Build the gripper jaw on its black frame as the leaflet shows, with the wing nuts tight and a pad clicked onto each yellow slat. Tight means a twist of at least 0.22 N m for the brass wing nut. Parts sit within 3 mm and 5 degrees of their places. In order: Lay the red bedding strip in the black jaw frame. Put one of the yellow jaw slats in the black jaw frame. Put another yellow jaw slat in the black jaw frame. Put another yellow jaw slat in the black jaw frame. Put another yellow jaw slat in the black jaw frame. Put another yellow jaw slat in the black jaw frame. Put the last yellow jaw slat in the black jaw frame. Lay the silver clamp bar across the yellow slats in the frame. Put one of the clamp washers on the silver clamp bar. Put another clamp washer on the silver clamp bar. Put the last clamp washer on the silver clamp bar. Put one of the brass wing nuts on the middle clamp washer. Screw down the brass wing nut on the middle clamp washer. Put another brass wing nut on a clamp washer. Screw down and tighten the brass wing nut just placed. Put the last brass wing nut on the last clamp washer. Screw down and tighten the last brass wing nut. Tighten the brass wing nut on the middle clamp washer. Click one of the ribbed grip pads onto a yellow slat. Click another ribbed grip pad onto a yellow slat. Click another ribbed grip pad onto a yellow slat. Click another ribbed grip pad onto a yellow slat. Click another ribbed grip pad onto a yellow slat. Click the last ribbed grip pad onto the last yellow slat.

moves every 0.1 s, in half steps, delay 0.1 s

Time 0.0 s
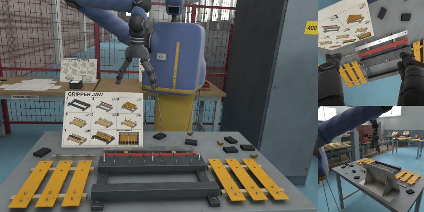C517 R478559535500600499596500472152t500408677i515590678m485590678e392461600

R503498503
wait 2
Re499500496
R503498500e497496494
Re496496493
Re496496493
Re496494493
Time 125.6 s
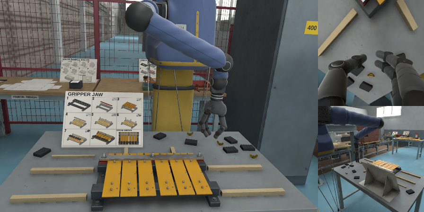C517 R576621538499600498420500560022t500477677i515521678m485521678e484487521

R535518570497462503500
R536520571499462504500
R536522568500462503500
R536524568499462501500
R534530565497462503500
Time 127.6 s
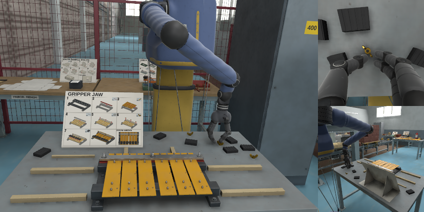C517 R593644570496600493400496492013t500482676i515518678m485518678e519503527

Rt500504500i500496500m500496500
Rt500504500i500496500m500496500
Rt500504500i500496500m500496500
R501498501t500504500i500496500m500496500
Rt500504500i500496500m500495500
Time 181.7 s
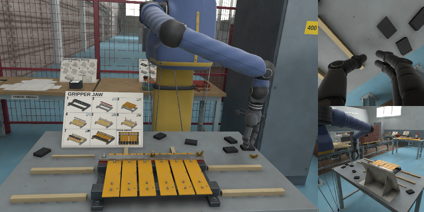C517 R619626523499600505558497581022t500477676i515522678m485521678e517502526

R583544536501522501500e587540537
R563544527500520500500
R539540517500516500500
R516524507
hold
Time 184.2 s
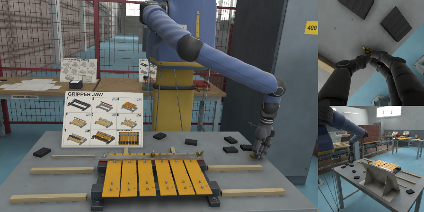C517 R636644530499600506573497568000t500490676i515508678m485506677e538517536

Ri500494498m500496499
Rt500505498m500497499
hold
R499498501
hold
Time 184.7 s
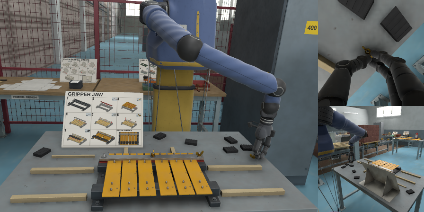C517 R636644530499600506573497568000t500491676i515508678m485504677e538517536

Ri500494497
hold
hold
R499484501
R494470500
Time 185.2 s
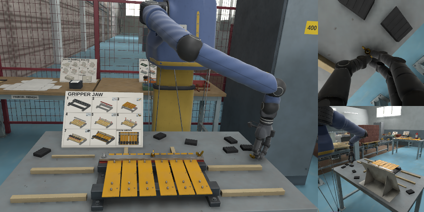C517 R636644530499600506573497568000t500491676i515507678m485504677e538517536

R476462496
R453460490
R427460483
R408464478e407470465
R397468475
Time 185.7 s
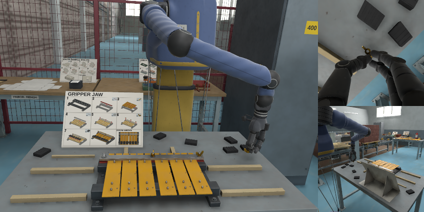C517 R624634527499600505573497568000t500491676i515507678m485504677e527512531

R396470474
R397474475
R395476477
R397478475
R397480475e402480492
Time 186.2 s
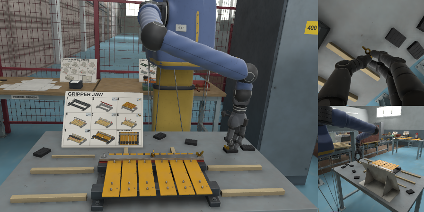C517 R595627520499600506573497568000t500491676i515507678m485504677e498505524

R397480475e405476495
R397480475e407476499
R397482475e405478504
R397482475
R397484475
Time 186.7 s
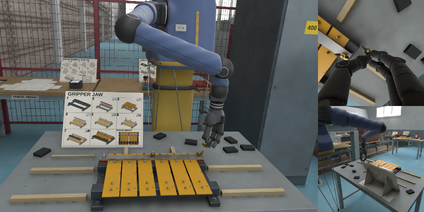C517 R567623513499600506573497568000t500491676i515507678m485504677e471499523

R397484475
R395484477e411480518
R395484477e414478521
R397484475e412480525
R394486475e415484528
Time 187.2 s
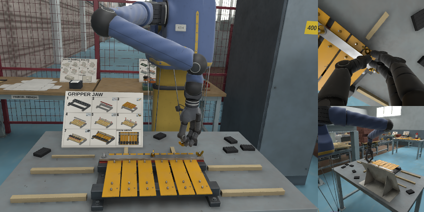C517 R538619506499600506573497568000t500491676i515507678m485504677e446493528

R394488475501500501500e419482529
R397486475
R398486474
R397488475
R394492475e432486536
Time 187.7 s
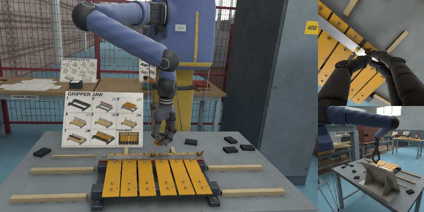C517 R509616498499600507573496568000t500491676i515507678m485504677e424488536

R394492475e439486535
R394492475e440488536
R395492477e443490536
R397494475e450494535
R396496474e453492535
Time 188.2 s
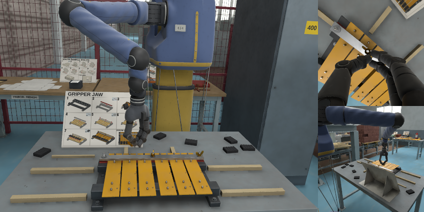C517 R480615492499600507573496568000t500491676i515507677m485504677e406485546

R398504477e460496531
R404508480e466504528
R425512481e479506518
R448520490
R476512496
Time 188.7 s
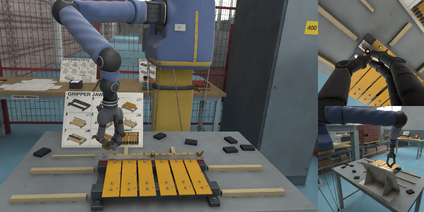C517 R456618485499600507573496568000t500491676i515507677m485504677e396483554

hold
hold
hold
hold
hold
R503504503501500501500
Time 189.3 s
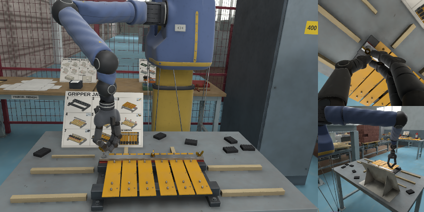C517 R453619485499600507573496568000t500491676i515507677m485504677e395484555

R504508504503500503500
R504510504
R503508503
R501506504
R503504503500500500500
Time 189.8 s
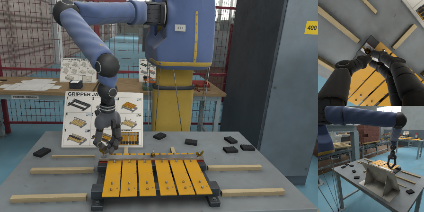C517 R454622485497600508573496568000t500491676i515507677m485504677e397486554

hold
R501498501
hold
hold
hold
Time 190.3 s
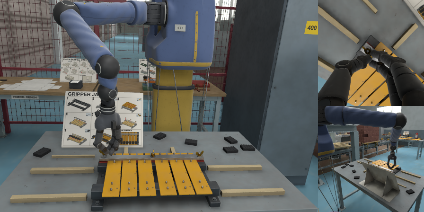C517 R454623485498600508573496568000t500491676i515507677m485504677e397486554

hold
hold
R503496503
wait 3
R501504504
R500510503500502500500
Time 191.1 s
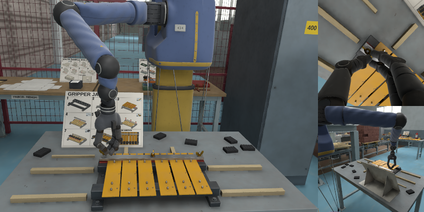C517 R454623485498600508573496568000t500491676i515507677m485504677e397486554

R500506500500516500500
R500500497500530500500
R497498497500536500500
R497496497500536500500
R497498497500536500500e501508499
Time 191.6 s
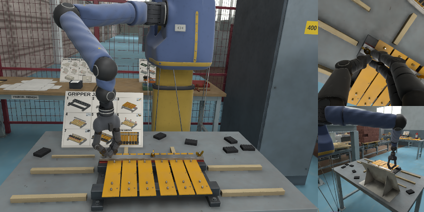C517 R453625484500600509586496551000t500491676i515508678m485504677e397489554

R497498497500538500500
R497496497500538500500
R496496499500538500500
R496498499500536500500
R496498499499534501500
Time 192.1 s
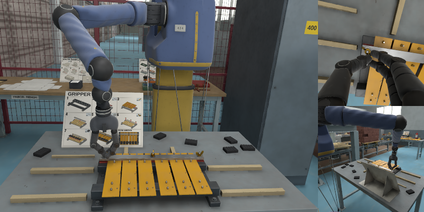C517 R452625483503600509598496518000t500491676i515508678m485504677e395490556

R497496500499522501500
R500496503500508500500
hold
Rt500503499m500498500
Rt500502499i500495498
Rt500501500i500498500m500499500
